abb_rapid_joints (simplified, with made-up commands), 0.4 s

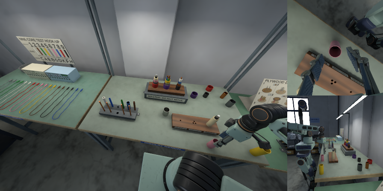R joints 116 75 96 134 -75 84 -32, 250 -250 981, 0 0 -100, -77 64 0, 65. Torso joints 418. Base. Head 10 48. Camera -2 149 1553, 66 12 -74, 17 -98 0
MoveAbsJ [116.0,74.8,95.9,133.9,-74.8,83.7,-32.2], v10, fine, tool0;
g_MoveTo 65.1;
Set_torso [418.0];
Set_base [0.0,0.0,0.0];
Set_head [10.1,47.9];

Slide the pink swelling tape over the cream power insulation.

MoveAbsJ [115.1,77.4,89.3,135.1,-81.4,80.6,-30.8], v150, fine, tool0;
Set_head [10.2,47.8];
